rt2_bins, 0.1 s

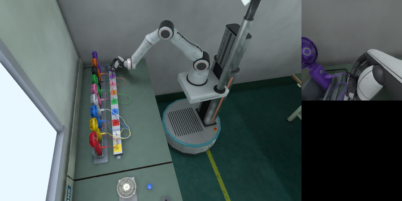R 731 -399 48, 74 -19 -64, -24 -97 1, 1, tips 23 51 154, 28 82 157, 9 64 89, -15 61 79, -31 59 72. Base. Camera 688 956 1137, -15 -62 -77, -97 25 -1

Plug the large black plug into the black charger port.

0 128 128 127 128 128 128 254 128 128 128 128 128 128 128 128 128 128 128 128 128 128 128 128 128 128
